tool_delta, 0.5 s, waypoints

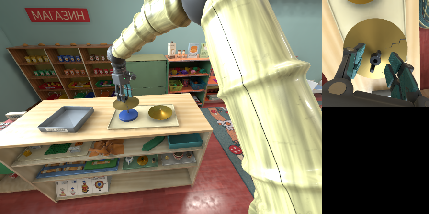R -213 347 617, 0 100 0, -43 0 -90, 54. Base. Camera 500, 0 57 82, 100 0 0

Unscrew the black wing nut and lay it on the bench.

R500499501500500501460 B500500500
